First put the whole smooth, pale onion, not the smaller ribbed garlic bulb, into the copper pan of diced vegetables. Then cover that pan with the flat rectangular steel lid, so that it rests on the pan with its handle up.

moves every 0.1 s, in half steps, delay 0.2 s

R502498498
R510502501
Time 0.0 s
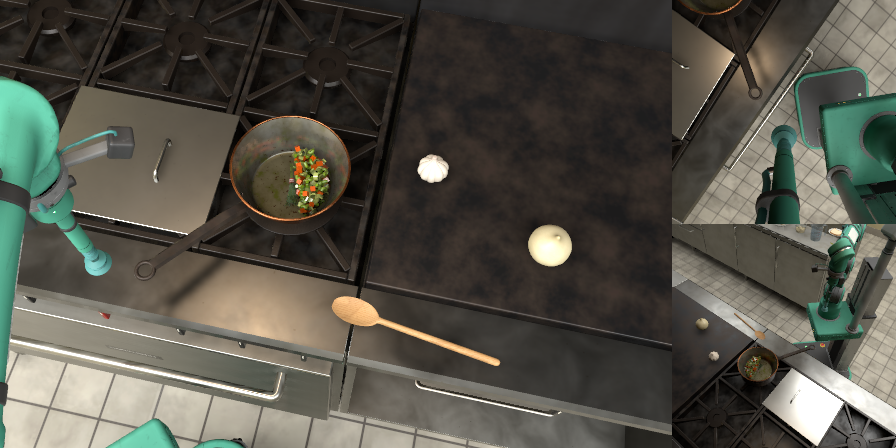C565 R429700327500600500555500416040e433642232

R524506506500500498500
R547516511502500494500
R569522516503500488500
R583528519503500486500
R592532524501500484500
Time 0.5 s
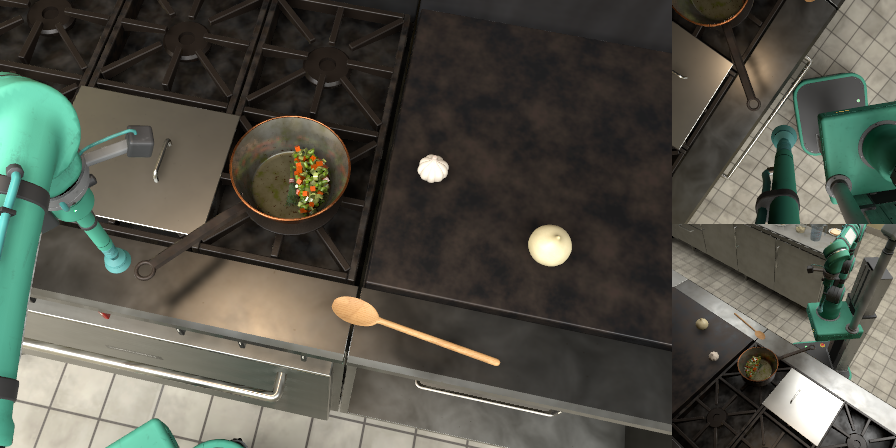C565 R436703329503600500555499416040e433642233

R598534526503500482500
R600534526503500482500
R600534524503500482500
R598534524503500482500
R598532524505500482500
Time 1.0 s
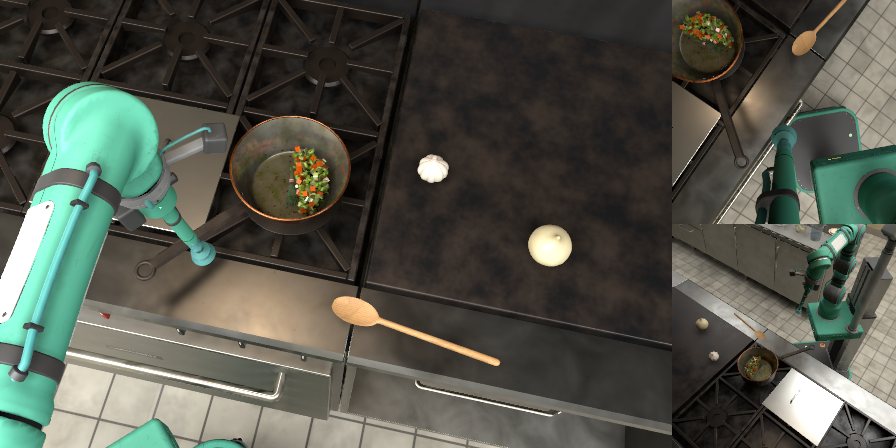C565 R462712335517599502554492416040e433642238

R598534524505500482500
R598534524503500482500
R600534526503500480500
R600534526505500480500
R598534524505500482500
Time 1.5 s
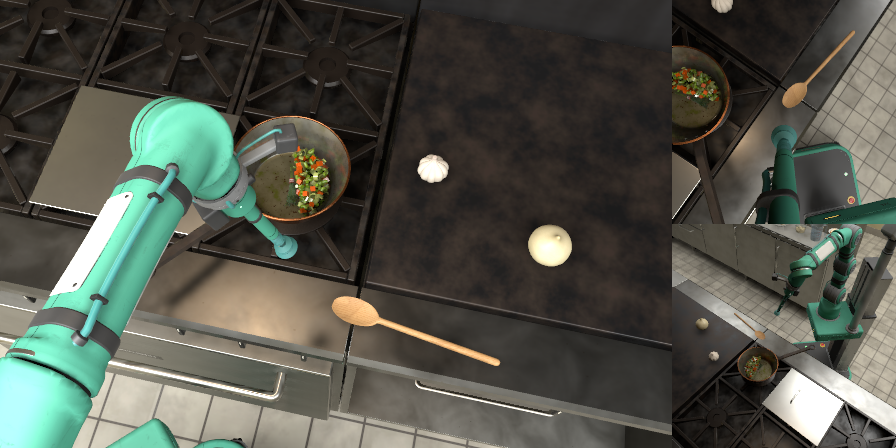C565 R489722342532595504552486416040e436643246

R598534524505500482500
R598534526503498482500
R596536524503498482500
R598534524505500480500
R598536524505500480500
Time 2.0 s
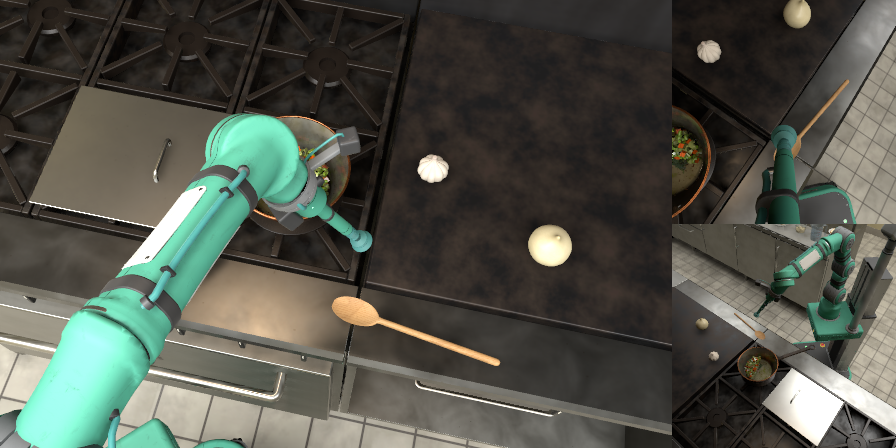C565 R515732349546589506550480416040e442646257

R598536524505500482500
R596536524505500482500
R596536524505498482500
R596538524503498482500
R596540524503500482500
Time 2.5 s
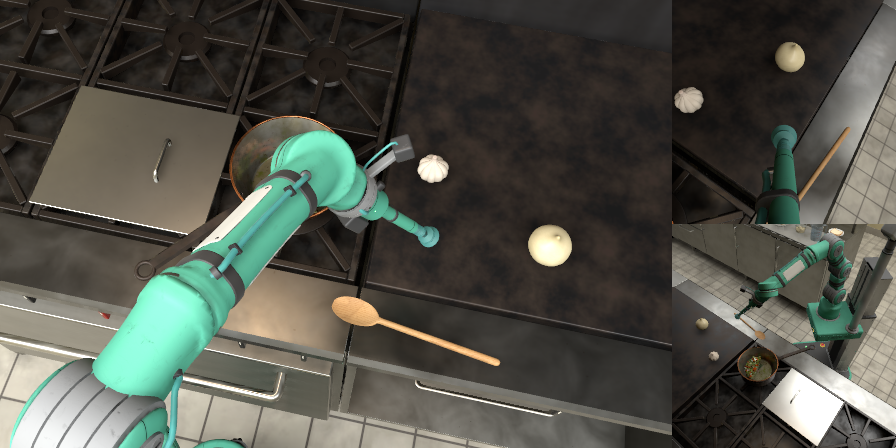C565 R542743356559580508546475415040e451651269

R596542522505500480500
R594542522505500480500
R587542520505500484500
R579542517503498488500
R563534512503498492500
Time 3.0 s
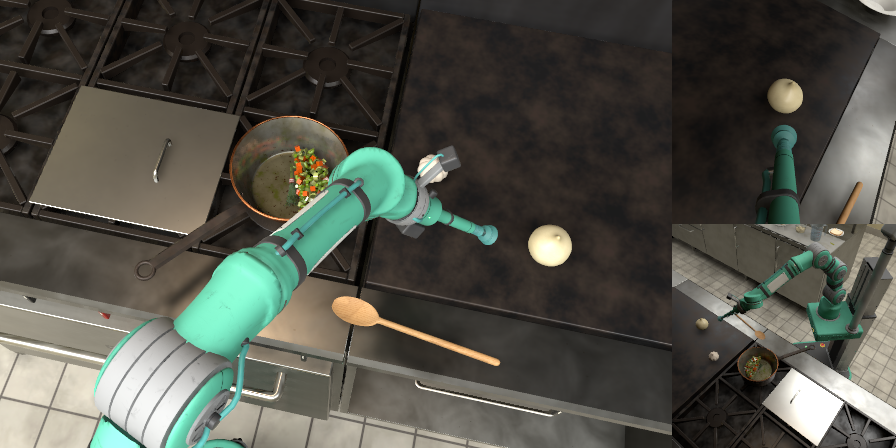C565 R568755362570571509542469415040e463661281

R541526507
R522514503
hold
R500498498500500498500
hold
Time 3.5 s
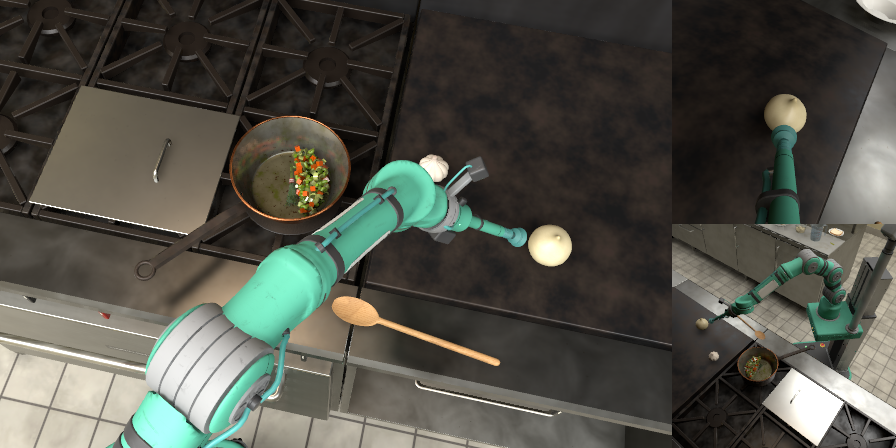C565 R580763365573567511541469414040e471670287

hold
R506500500
R514508501
R522516501
R526518502500500500460
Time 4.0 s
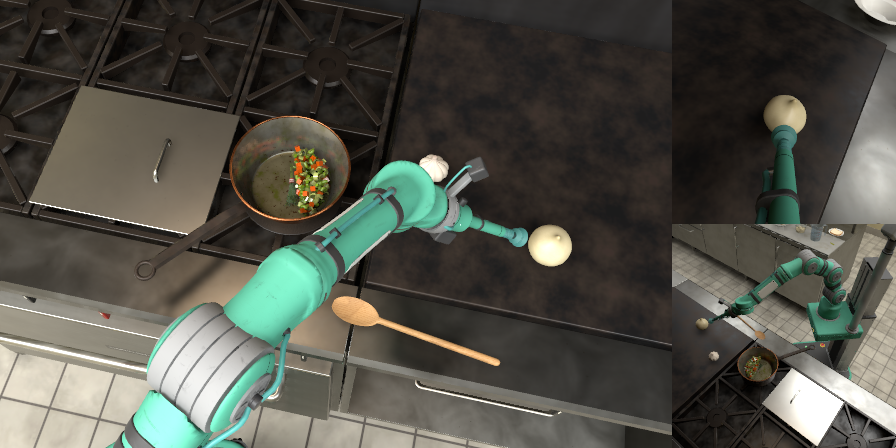C565 R581763365574567511541468414040e472670288

R526520502
R526520502
R522518501
R518512501
R514510499
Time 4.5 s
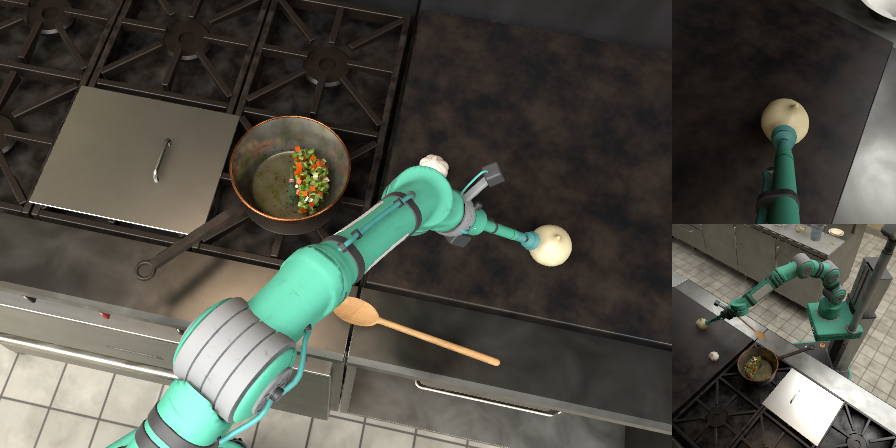C565 R588769366573567510541468414000e477675291

R512508499
R508506499
hold
R502504498
hold
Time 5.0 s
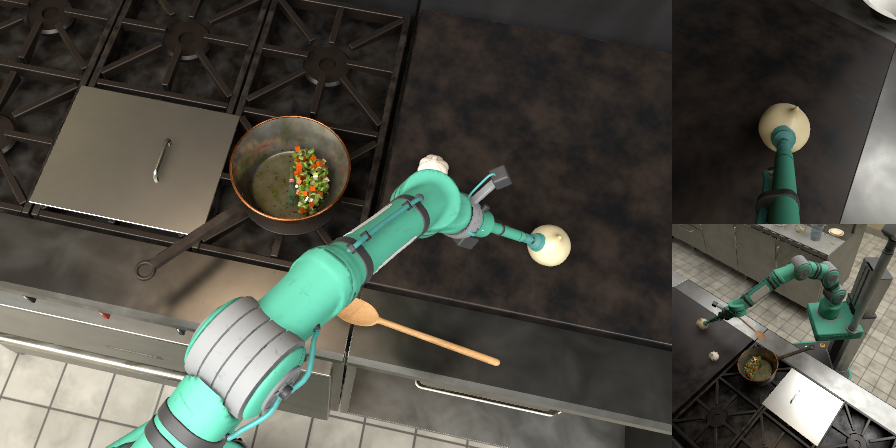C565 R591771367574567511541468414000e479679292

hold
R498494500
R492478501
R480452507
R465428510500500502500
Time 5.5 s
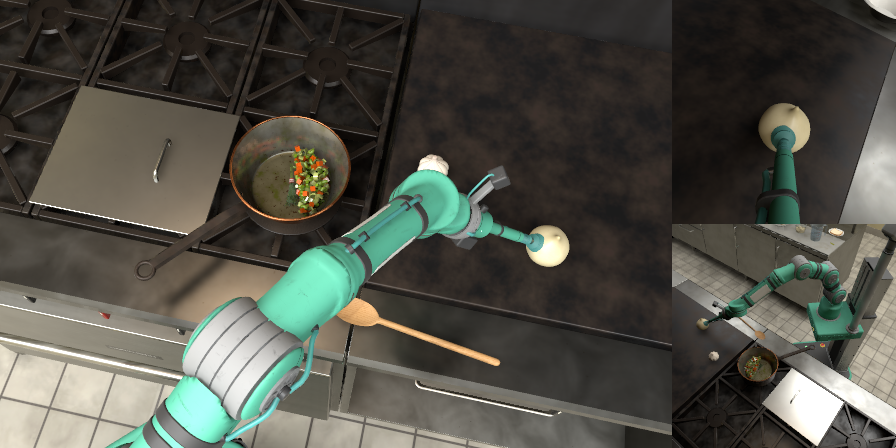C565 R590771367574567510541468414000e479678292

R449418513501502508500
R437416516499502516500
R427424519497502522500
R417430523498504524500
R411438524498504524500
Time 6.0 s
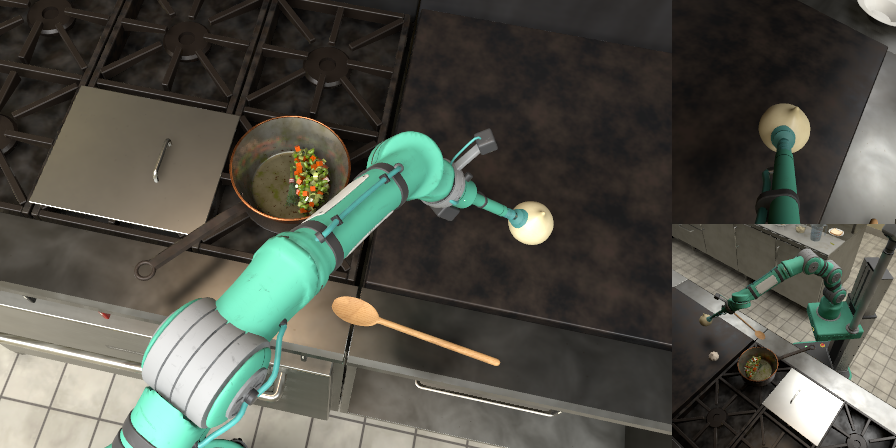C565 R577751370569572510543471414000e471669289

R407446526498502524500
R403456526498502524500
R401464526498504524500
R398472529498504524500
R396478529498502526500
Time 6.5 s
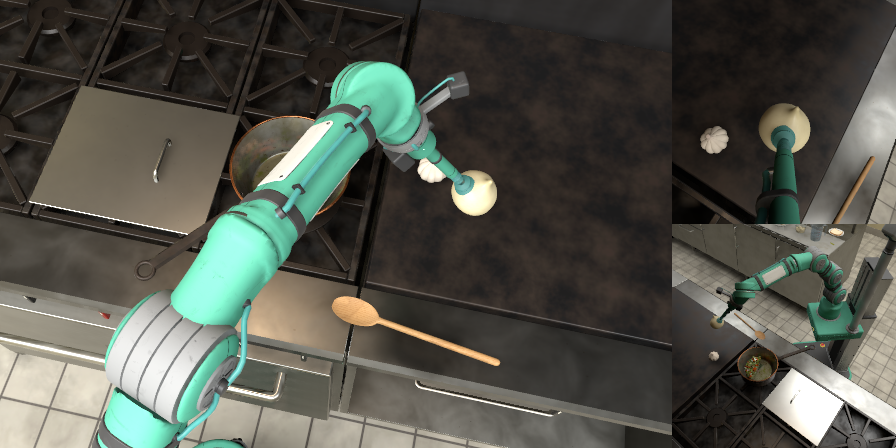C565 R551737377552585506545479414000e464663289

R395482527500502526500
R395488527500504524500
R394496529498504524500
R396500529498504524500
R395508527498502524500
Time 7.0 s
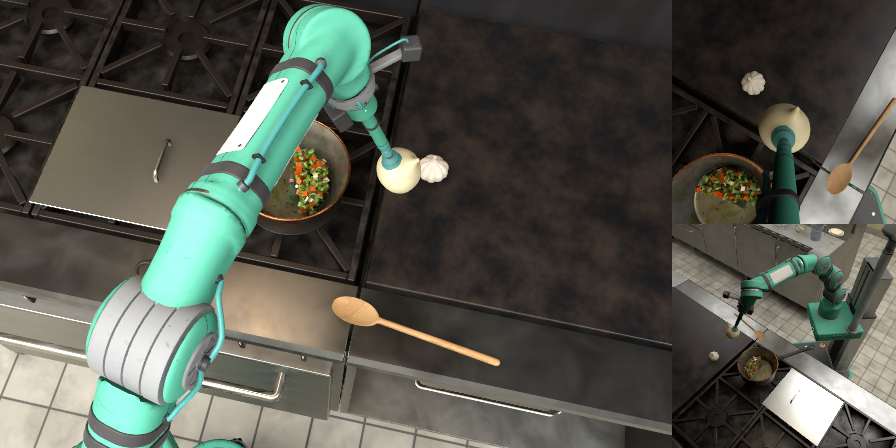C565 R522732384532595504547488412000e459663293

R393510527498502524500
R395516527498504524500
R398520529500504524500
R403526526499502522500
R413528524499502518500
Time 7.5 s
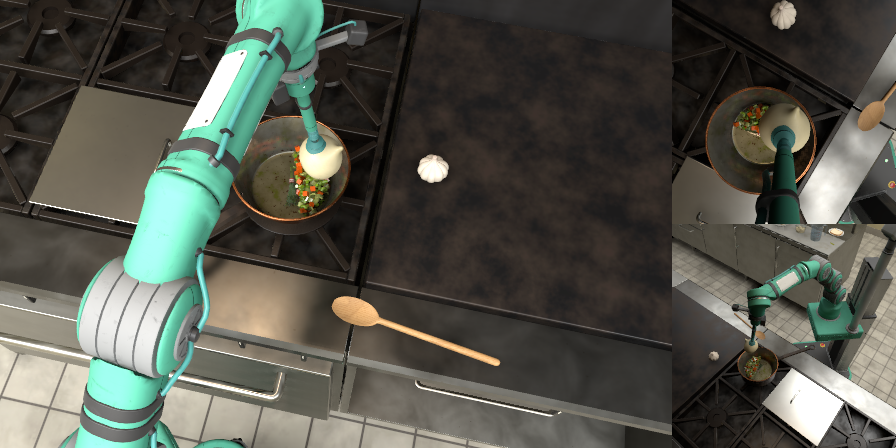C565 R493735392512599501546495411000e454666299

R431526518499502512500
R453520511500500506500
R474510506
R492502503
R500498500500500502500
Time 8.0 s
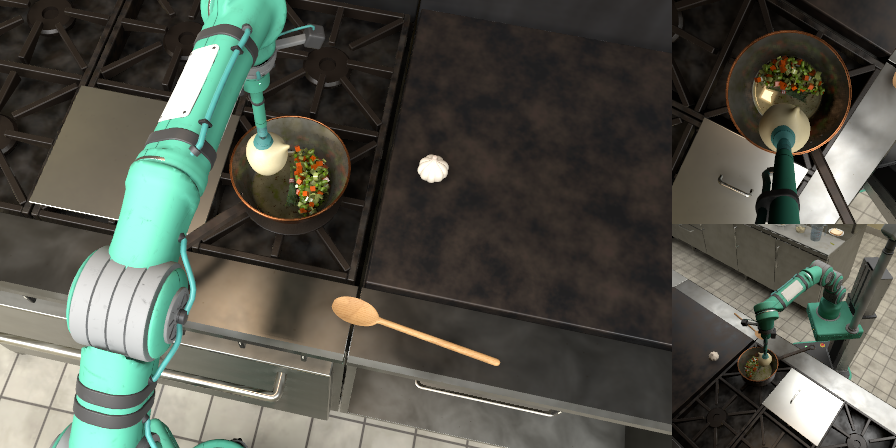C565 R473742397501600500545499411000e450669303

hold
R502498500
R502508500
R500520500
R500536500
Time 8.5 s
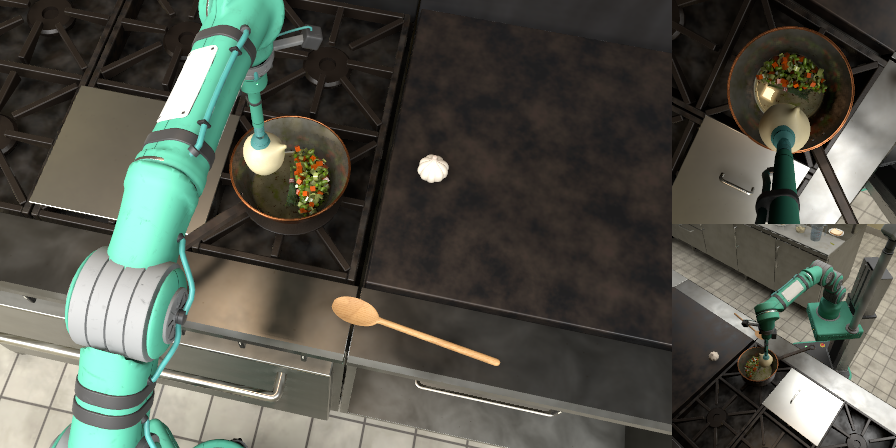C565 R473742397500600500545500411000e450669303

R500550500
R500558502
R500558502
R500552500
R500540498
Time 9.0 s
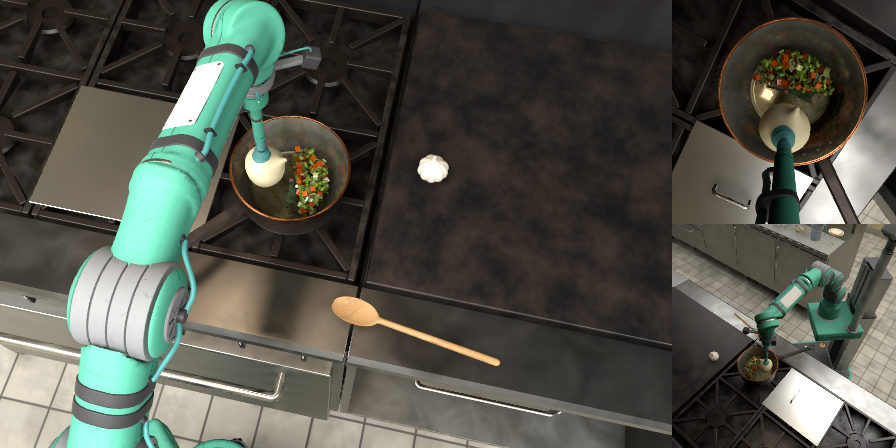C565 R472755397500600500545500411000e449670304

R502528500
R502520500
R502512498
hold
R502504500
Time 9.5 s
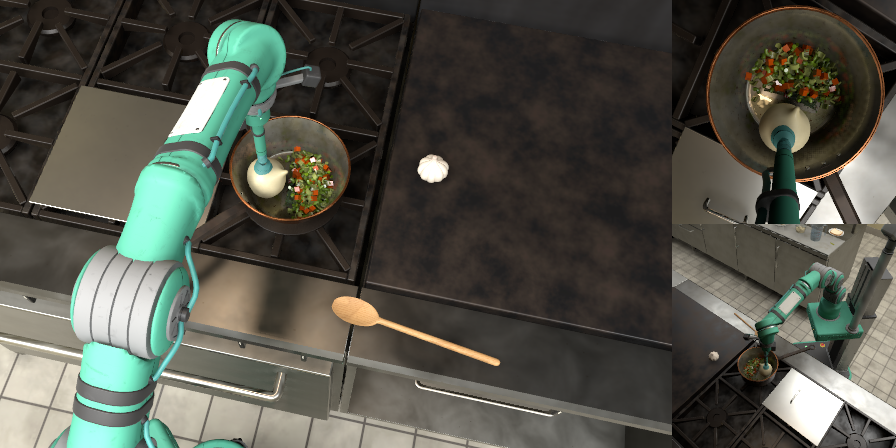C565 R472763397500600500545500411000e450671305

hold
hold
hold
hold
hold
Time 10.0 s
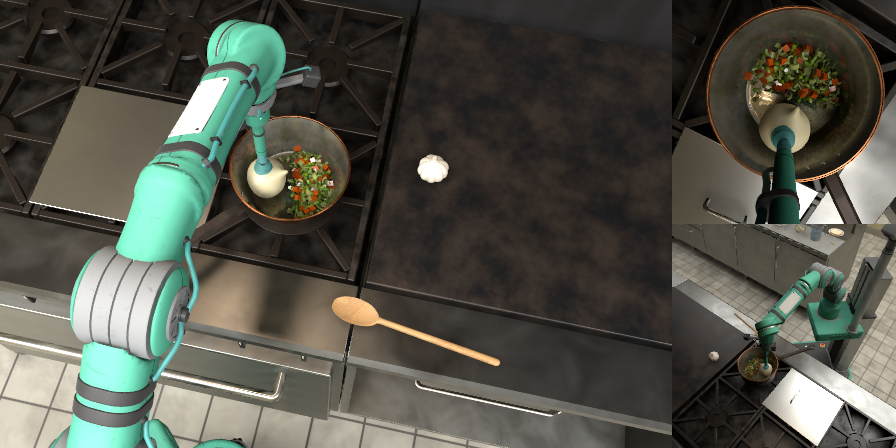C565 R472764397500600500545500411000e450671305

hold
hold
hold
hold
R502504498500500500530
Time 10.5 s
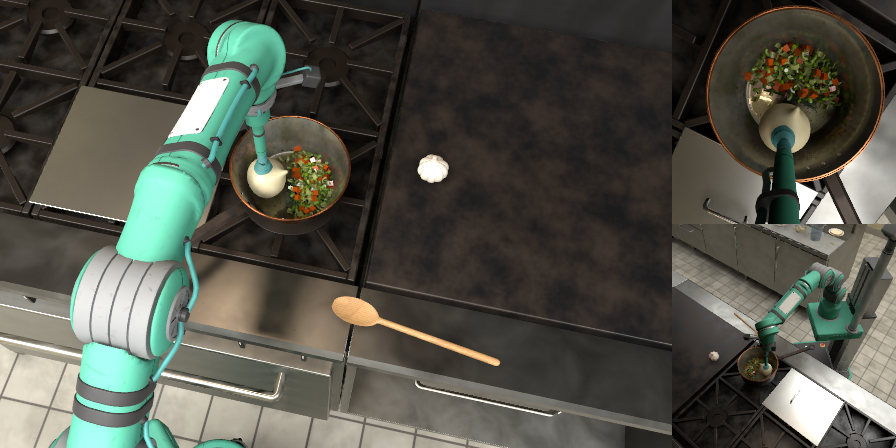C565 R472764397500600500545500411000e450671305

hold
hold
hold
hold
hold
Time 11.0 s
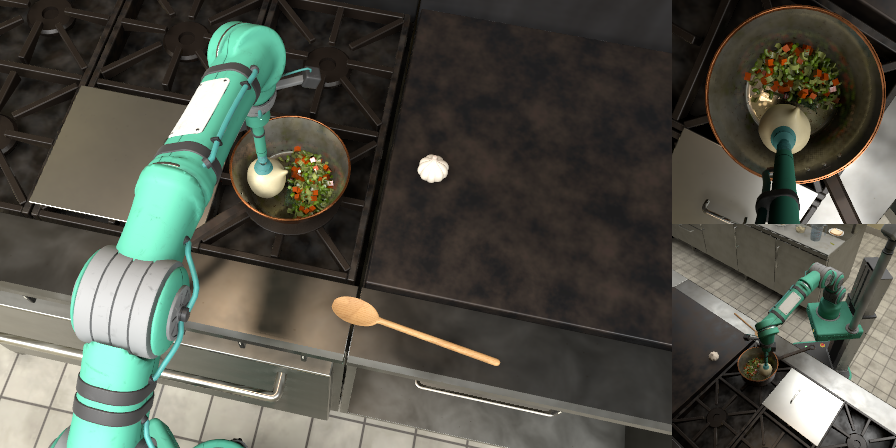C565 R472764397500600500545500411040e450671305

R500496498
R498488498
R494476500
R478460503
R458450507
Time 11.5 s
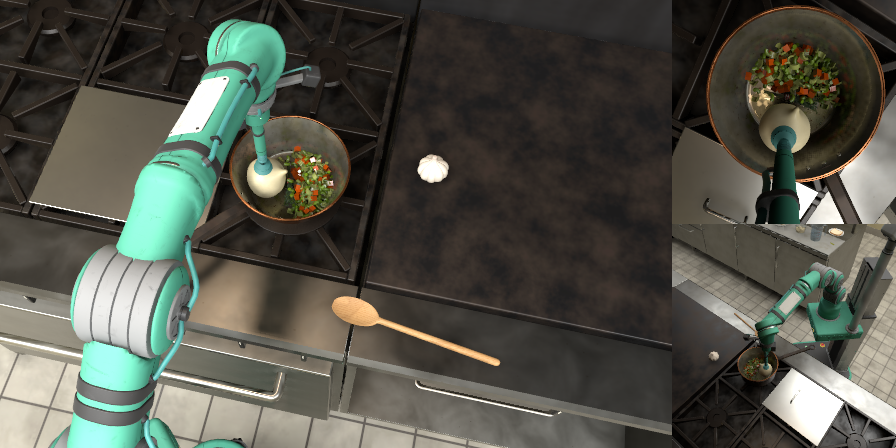C565 R472763397500600500545500411040e450671305

R431456514
R411472520
R399492522
R397502523
R399514522
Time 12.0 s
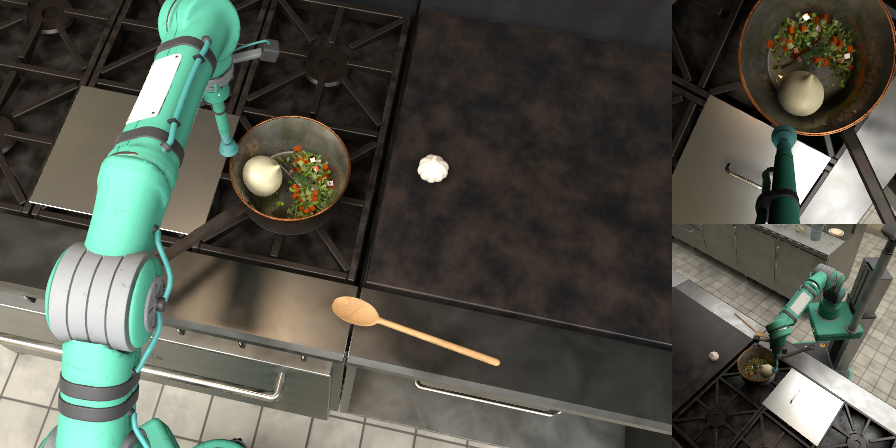C565 R455754402501600500545500411040e443670306

R401524522
R403532522
R407536520
R415540519
R427540517
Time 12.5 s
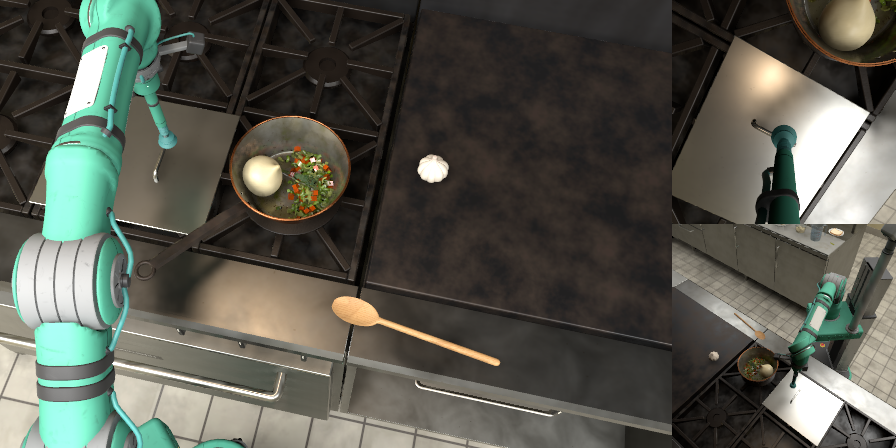C565 R428760408501600500545499411040e432676312

R447534511
R464522506
R482510503
hold
R502498498
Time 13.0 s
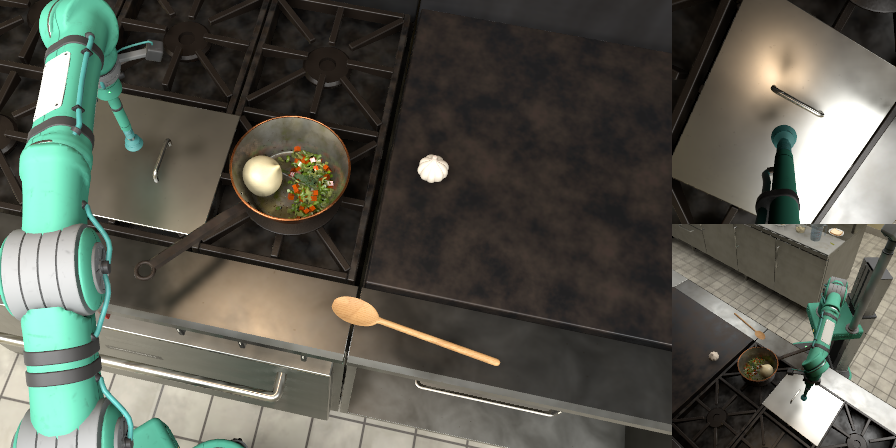C565 R412770412501600500545499411040e424683317

hold
hold
hold
R502496496
hold
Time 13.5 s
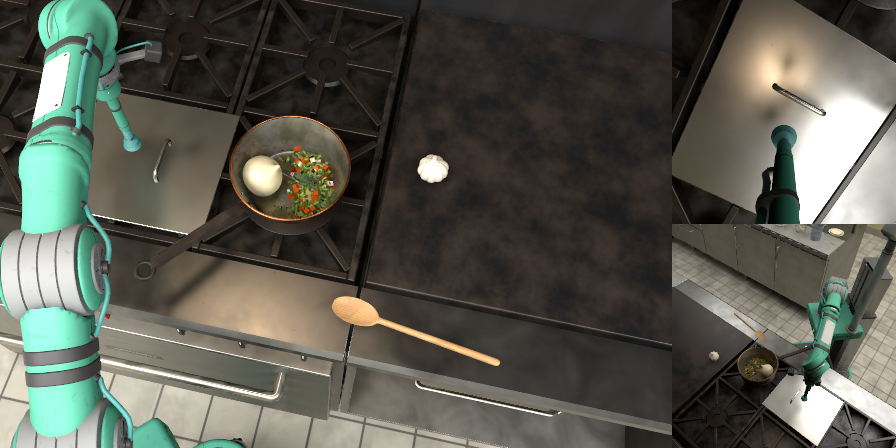C565 R412770412500600500545500411040e423683317

hold
R502496498
hold
hold
R500508498
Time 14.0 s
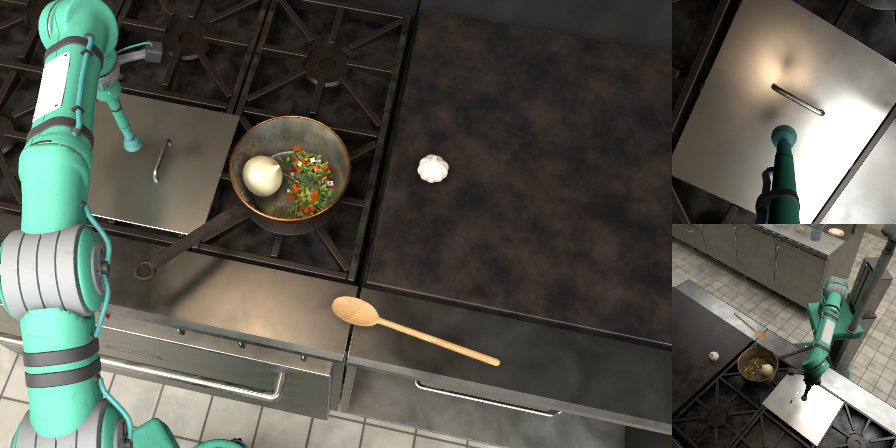C565 R412769412500600500545500411040e424682316

R500520498
R500526498
R500528500500500500460
R500528500
R500530500
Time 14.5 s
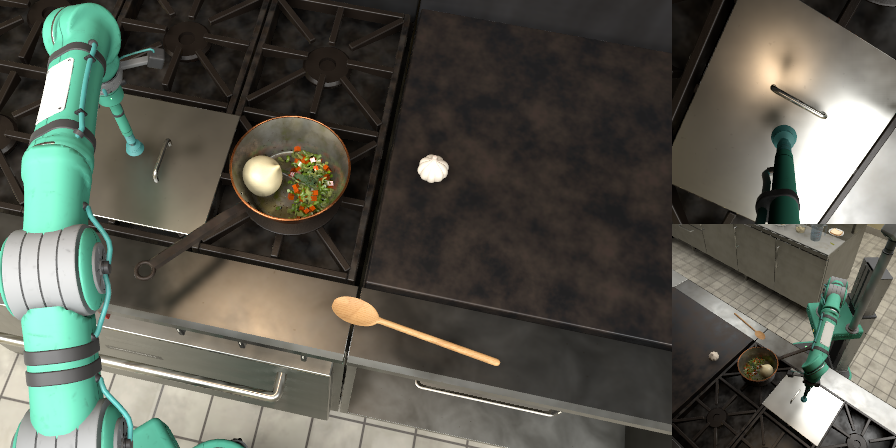C565 R412774412500600500545500411040e423683317

R502526498
R502522498
R500516498
R500512498
R500506500
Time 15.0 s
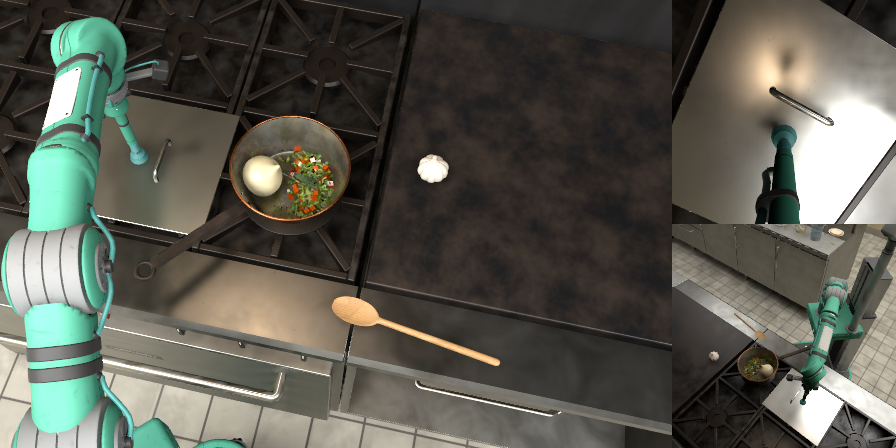C565 R412782412500600499545499411000e423686318

hold
hold
hold
hold
hold
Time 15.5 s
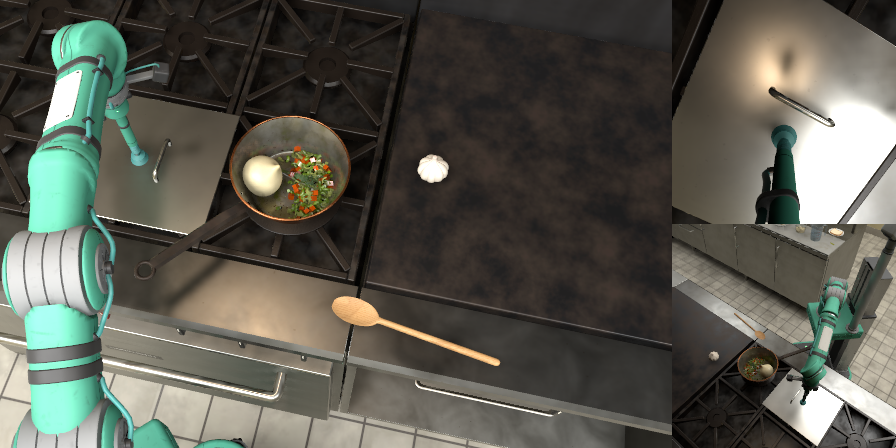C565 R412782412500600500545500411000e423686318

hold
R500502500
R498490502
R498474504
R501446508
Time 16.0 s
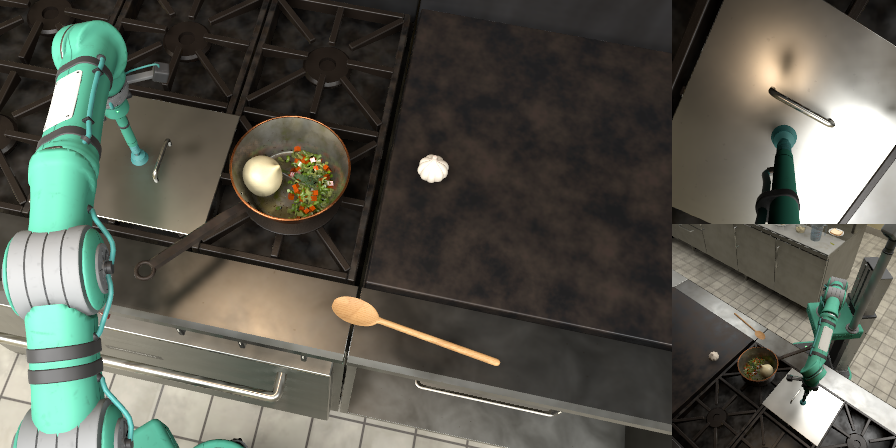C565 R412782412500600500545500411000e423686318

R503422510
R511406509500502500500
R523398509500504500500
R542402503500512500500
R560412496500520500500
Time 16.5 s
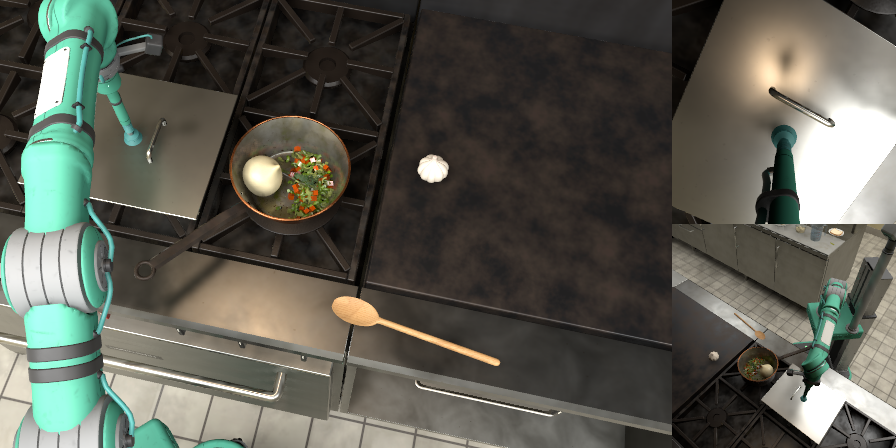C565 R413765414501600500544500410000e423685318

R577430489500524500500
R589446484500524500500
R599464480500522500500
R603474475500522500500
R605486473500524500500
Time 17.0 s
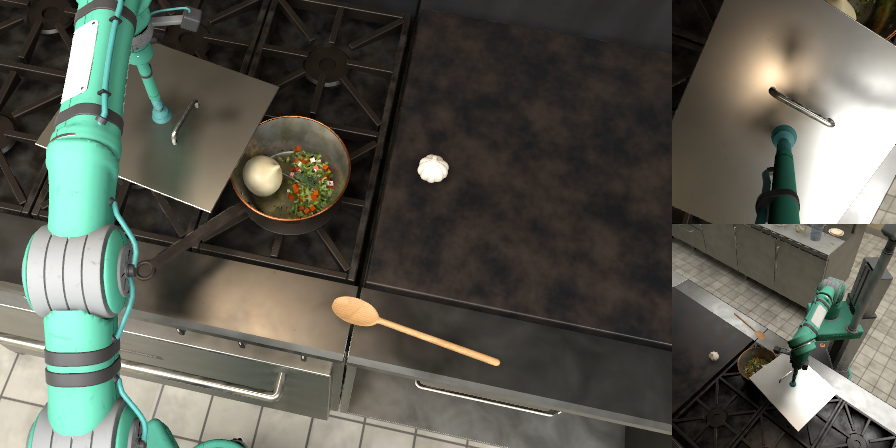C565 R432746412500600500526500403000e432680317

R605496473500524498500
R603504473498524498500
R601510474500524500500
R600518472500524500500
R598518472500522498500
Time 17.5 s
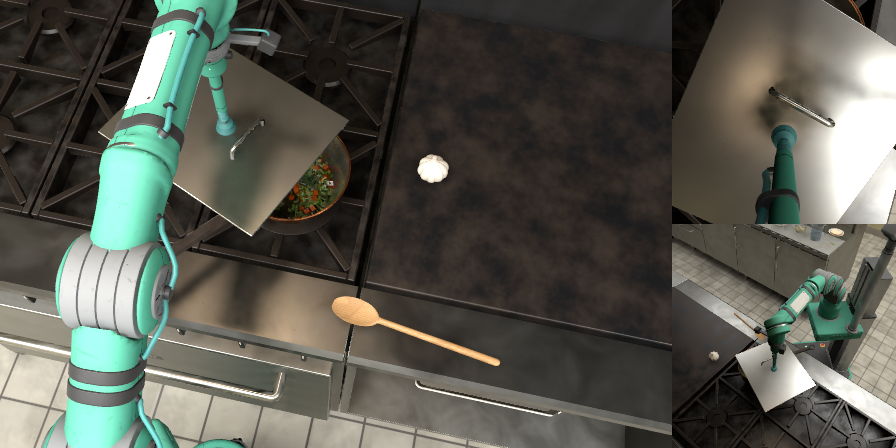C565 R460745405500600500504500400000e444674311

R585522477500518498500
R569522480500512498500
R551514485500506500500
R533508490
R516504495
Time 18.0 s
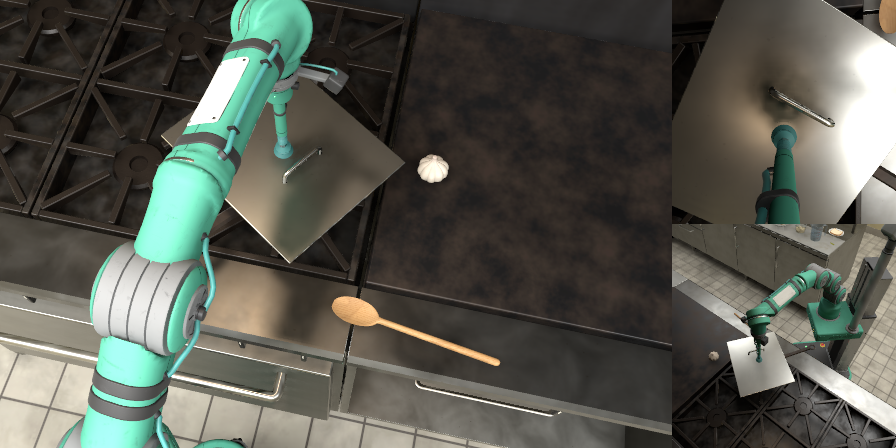C565 R483751398500600500487500401000e454673307

R506500500500500498500
R502496500
hold
hold
hold
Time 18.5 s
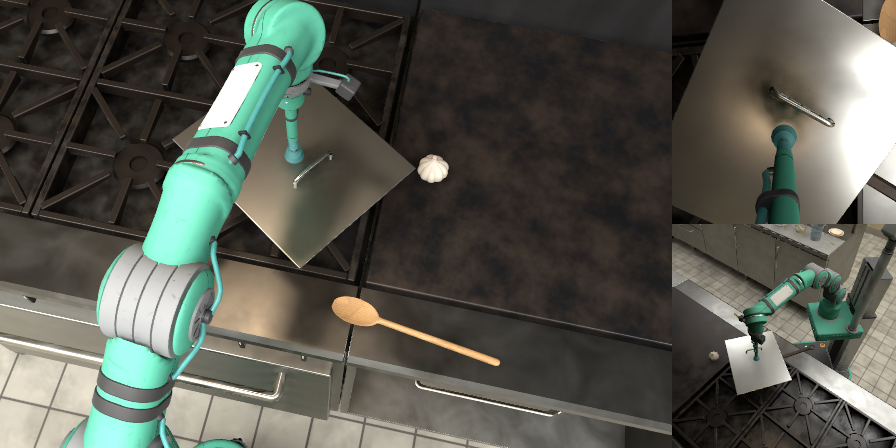C565 R486753397501600500487500401000e456673306

hold
hold
hold
hold
hold
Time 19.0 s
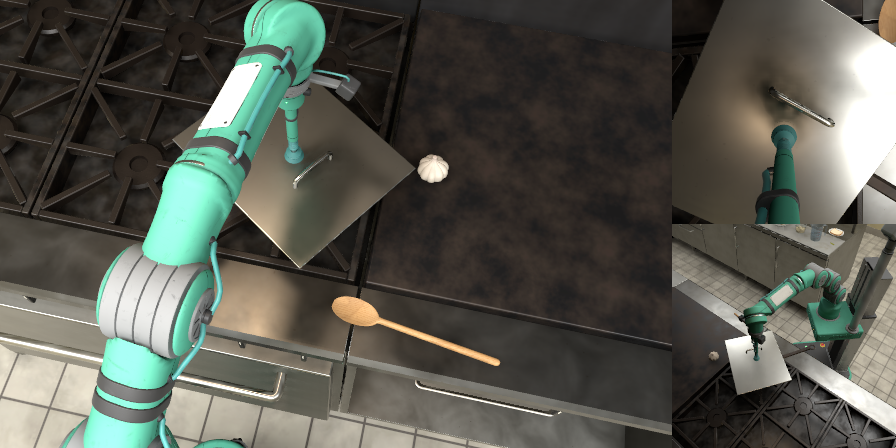C565 R486753397501600500487500401000e456673306

hold
R500506502
R500516502
R500522500498500502500
R502520500
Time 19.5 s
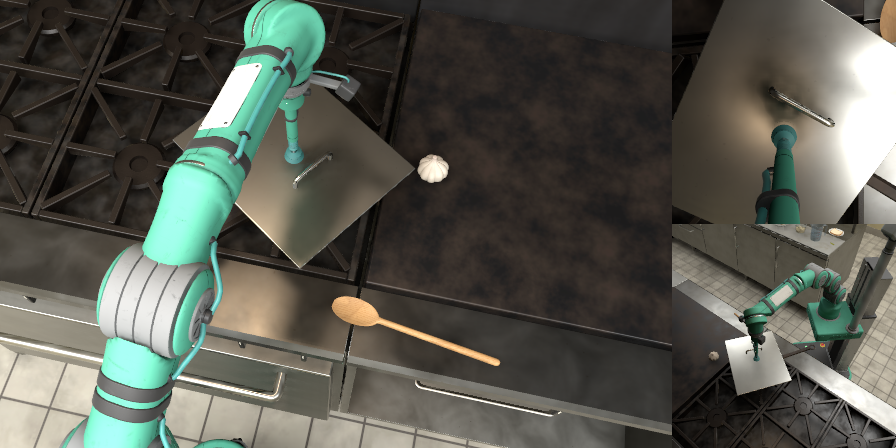C565 R486754398501600500487500401000e456674306

R502518500
R502516500
R500514500
R502512500
R502504500
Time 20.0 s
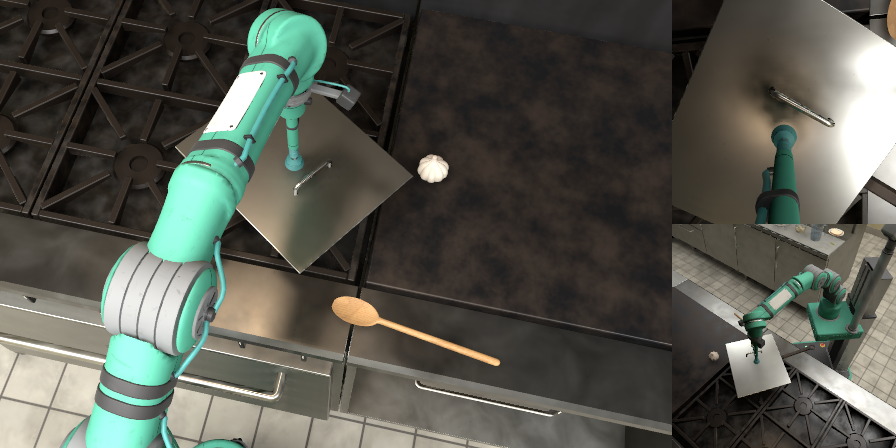C565 R486760398500600499487499401000e456675307

hold
hold
R500504500500500502530
hold
hold
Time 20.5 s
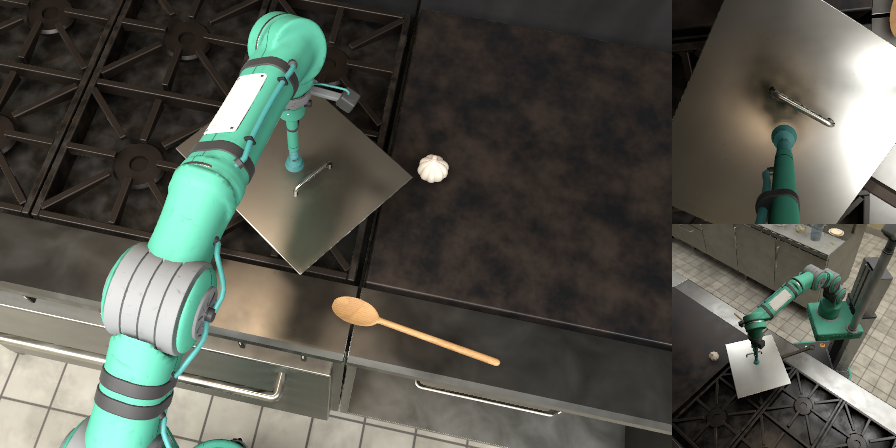C565 R486761398500600499487499401000e456675307

hold
hold
R502498498
R502496498
R500486496
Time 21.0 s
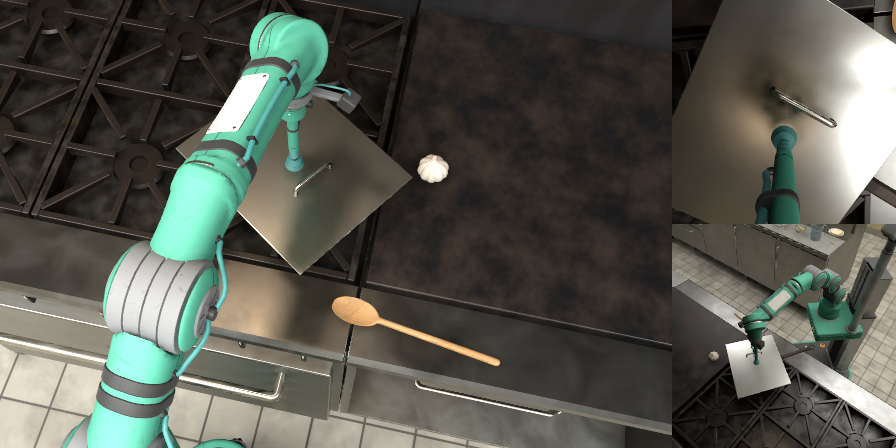C565 R486762398499600499487499401040e456675307

R500470494
R497444492
R497424486
R492408474
R490400465
